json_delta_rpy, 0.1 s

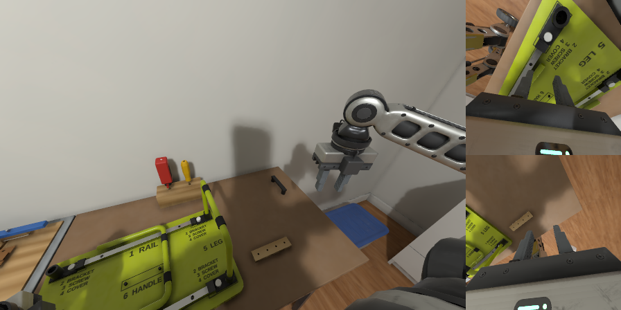R 281 -400 266, -1 -2 -100, -47 -88 2, 40. L 318 256 87, 4 -9 -100, 94 33 0, 41. Base. Head -25 34. Camera 120 -38 566, 75 -36 -55, -43 -90 0

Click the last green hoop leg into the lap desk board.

{"left": {"position": {"x": 11.4, "y": -23.9, "z": 1.2}, "rotation": {"roll": -1.8, "pitch": -1.3, "yaw": 7.8}}}
